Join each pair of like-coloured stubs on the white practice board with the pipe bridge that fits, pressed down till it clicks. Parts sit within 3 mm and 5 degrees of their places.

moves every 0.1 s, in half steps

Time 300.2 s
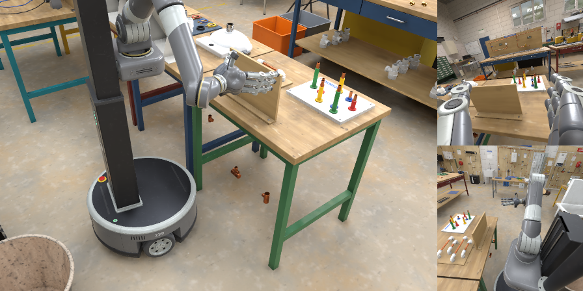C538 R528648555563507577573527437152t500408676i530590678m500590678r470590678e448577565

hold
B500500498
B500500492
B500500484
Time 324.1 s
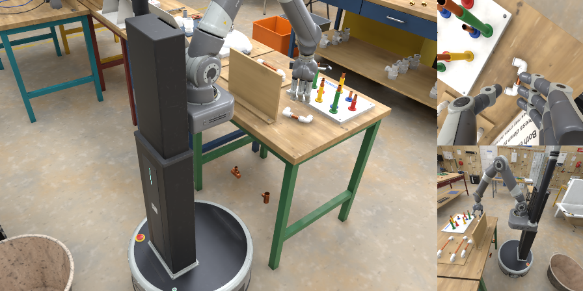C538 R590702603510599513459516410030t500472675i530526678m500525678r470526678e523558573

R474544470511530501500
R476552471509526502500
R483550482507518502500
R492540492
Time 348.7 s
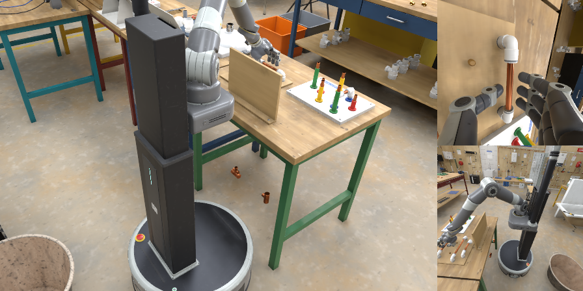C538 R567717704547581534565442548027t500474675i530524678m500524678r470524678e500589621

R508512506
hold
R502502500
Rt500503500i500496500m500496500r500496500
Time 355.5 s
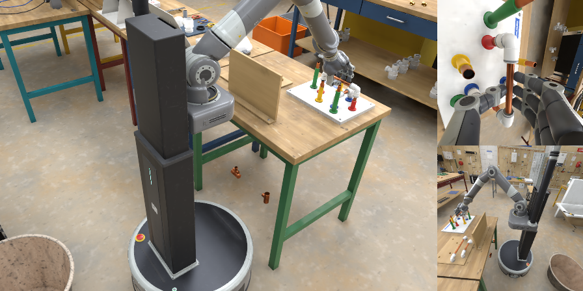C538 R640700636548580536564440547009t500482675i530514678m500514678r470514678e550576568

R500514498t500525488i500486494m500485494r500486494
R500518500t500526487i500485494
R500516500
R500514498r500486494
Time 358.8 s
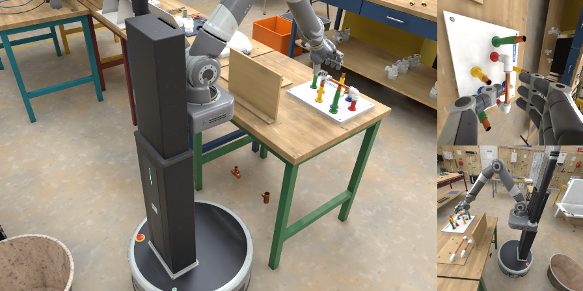C538 R622687639550577539563437545029t500473676i530525678m500526678r470525678e534563570

R437494526507500496500t500499500
R431494528507500494500e433484546
R422496532507500494500e434486540
R418500535505500497500
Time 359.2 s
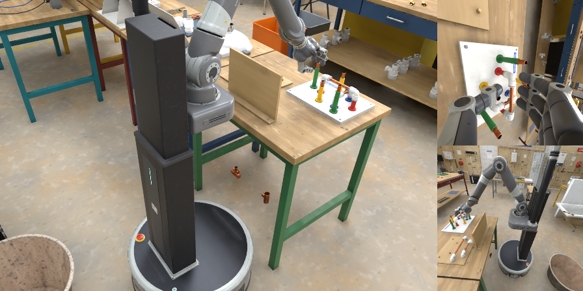C538 R606686646553573543560432541030t500472676i530526678m500526678r470525678e519559579

R412502537502500501500
R409502540498498507500
R409504542494498510500
R411506541489500513500
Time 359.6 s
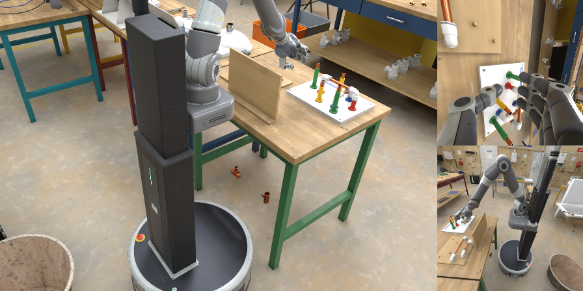C538 R586687655548577542564436544030t500472676i530526678m500526678r470525678e506557585

R409506542486500518500
R411506541483498523500
R417508538480498526500
R424512536476498527500
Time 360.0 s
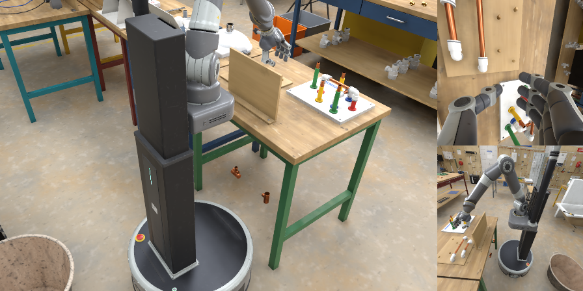C538 R566689663534589531573455551030t500472676i530526678m500526678r470525678e498557588

R430512534476498527500
R438512532476500529500
R445514528476500529500
R451518525476500529500
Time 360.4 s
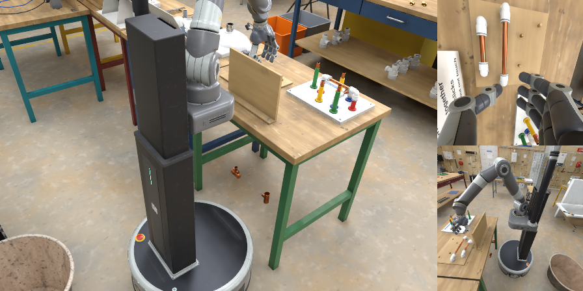C538 R552692670514598514579480558030t500472676i530526678m500526678r470525678e500561594

R453520524476500529500
R451524525476498529500
R447530526476498527500
R444538525481500521500
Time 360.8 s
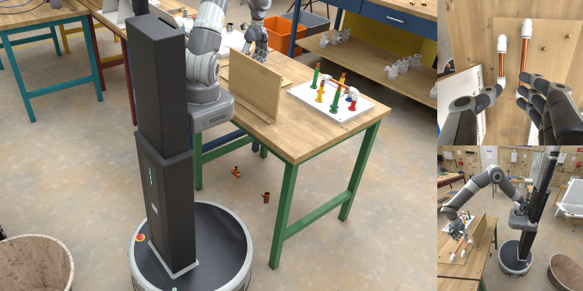C538 R539698675494600496580507559030t500472676i530526678m500526678r470525678e504571605

R448542522486500516500
R462536514492500510500
R475528508
R486516503500500502500
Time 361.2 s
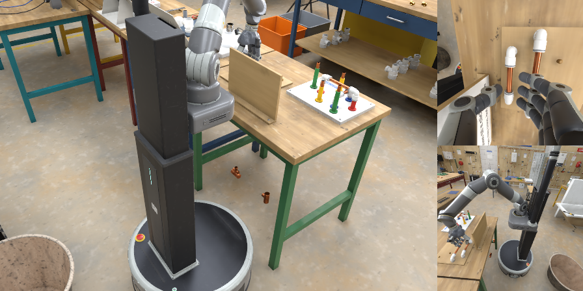C538 R531705678488599491580515559030t500472676i530526678m500526678r470525678e505579612

R496506499
hold
R502500500
hold
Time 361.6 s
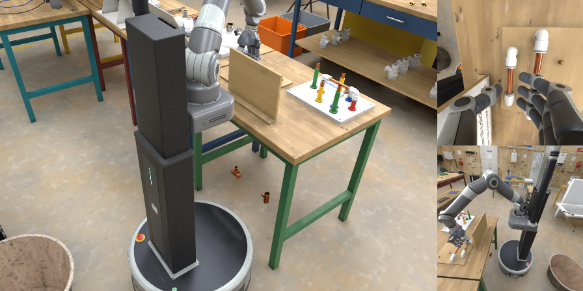C538 R531706678487599491579516559030t500472676i530526678m500526678r470525678e505579612

R500514498
R499534496
R497544497
R495542497
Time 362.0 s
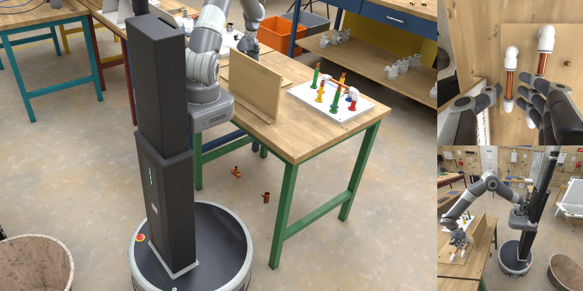C538 R531713678487599491579516559030t500472676i530526678m500526678r470525678e506582614

R495534497
R497526497
R500514498
hold
